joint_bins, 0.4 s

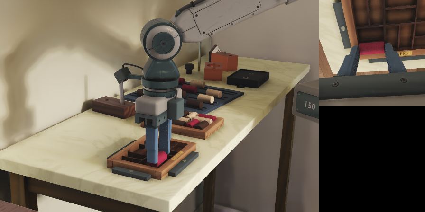R joints -23 63 -48 73 47 64 34, 693 -17 861, 0 0 -100, -89 -47 0, 43. Torso joints 512. Base. Camera 1238 739 1248, -56 -77 -30, -81 58 2

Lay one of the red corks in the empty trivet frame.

129 131 130 127 129 126 128 85 128 128 128 128
